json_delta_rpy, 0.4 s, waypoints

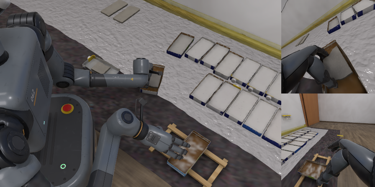R 522 -43 226, 50 33 -80, 66 -75 10, 96, tips 17 -13 122, 29 106 123, 6 107 125, -18 107 121. L 504 454 22, 4 1 -100, -24 -97 -2, 87, tips 16 5 123, 28 -98 124, 6 -98 124, -14 -42 56. Camera 353 -541 1095, 7 64 -77, 99 -11 0

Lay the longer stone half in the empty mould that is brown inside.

{"right": {"position": {"x": -0.1, "y": 0.1, "z": 0.0}, "thumb": {"thumb_x": 0.0, "thumb_y": -0.3, "thumb_z": 0.6}, "index": {"index_x": 0.1, "index_y": 0.3, "index_z": 0.6}, "middle": {"middle_x": 0.0, "middle_y": -0.1, "middle_z": 0.0}, "ring": {"ring_x": 0.3, "ring_y": 0.0, "ring_z": 0.0}}, "left": {"position": {"x": 0.0, "y": 0.0, "z": 0.1}, "rotation": {"roll": -0.1, "pitch": 0.0, "yaw": 0.0}, "grip": 1.00, "thumb": {"thumb_x": 0.9, "thumb_y": 8.7, "thumb_z": -1.1}, "index": {"index_x": 1.1, "index_y": -8.5, "index_z": -1.0}, "middle": {"middle_x": 0.0, "middle_y": -10.3, "middle_z": 0.0}, "ring": {"ring_x": 0.0, "ring_y": 2.0, "ring_z": 6.0}}}
